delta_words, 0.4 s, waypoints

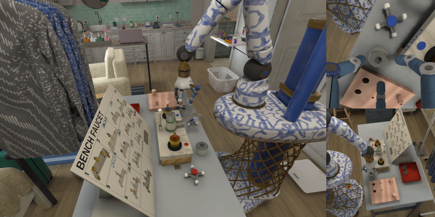R 88 451 729, 0 100 -1, -99 0 -14, 62, tips 0 -39 147, 34 19 146, -33 20 146. Base. Camera 536, -2 56 83, 100 4 0

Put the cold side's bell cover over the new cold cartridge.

R right 5 down 19 away 5 ccw 19 close 1i500500500m500500500 B500500500
